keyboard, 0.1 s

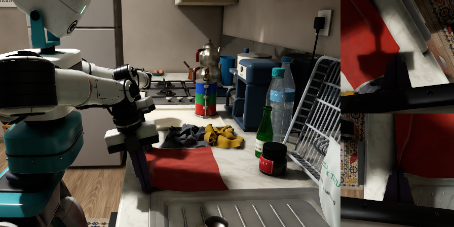R -62 422 740, 23 97 1, 97 -23 5, 2. L -78 423 1002, 29 95 -10, -88 31 37, 2. Base. Camera 446, 0 29 96, 100 0 0

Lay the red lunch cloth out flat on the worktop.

R> z33 L> z33
